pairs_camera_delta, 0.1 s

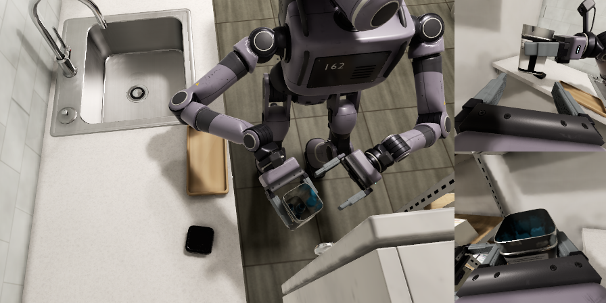R 181 142 864, 51 85 -15, -86 47 -21, 78. L 271 99 940, -85 52 -10, -52 -79 32, 94. Camera 1063, -2 -43 -90

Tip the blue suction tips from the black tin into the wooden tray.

R: position x=+0 y=+0 z=+0 grip=-10 | L: position x=+6 y=-4 z=+2 rotation rx=+0.1 ry=+0.1 rz=+0.2
